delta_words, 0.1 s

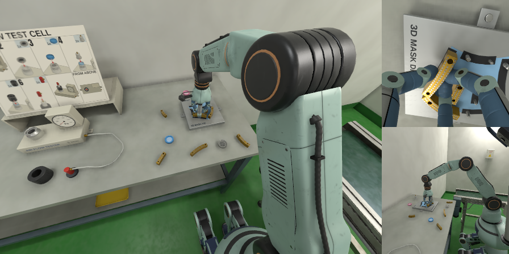R 44 500 479, -1 100 -5, 11 5 99, 6, tips 0 -19 146, 6 4 145, -6 4 145. Base. Head -14 52. Camera 1364, 0 79 62, 100 0 0

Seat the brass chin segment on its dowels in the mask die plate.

R down 6 close 6t500515493i491488492m508489493 E499499
